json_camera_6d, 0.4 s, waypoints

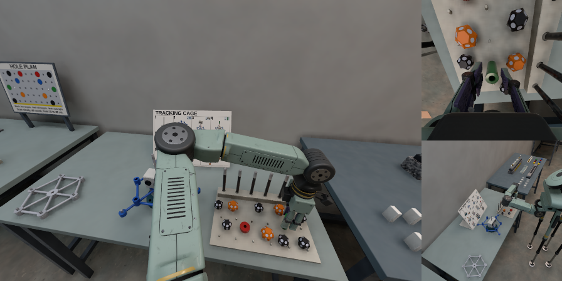R 270 270 542, 0 83 55, 24 -54 81, 38. Base. Camera 581, 0 -83 -55
{"arm": {"position": [0.270, 0.270, 0.542], "rotation": [-0.970, -0.137, 0.200, 0.243, -0.536, 0.808], "gripper": 0.038}, "base": [0.000, 0.000, 0.000]}

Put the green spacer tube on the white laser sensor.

{"arm": {"position": [0.270, 0.270, 0.542], "rotation": [-0.970, -0.140, 0.199, 0.243, -0.537, 0.808], "gripper": 0.000}, "base": [0.000, 0.000, 0.000]}
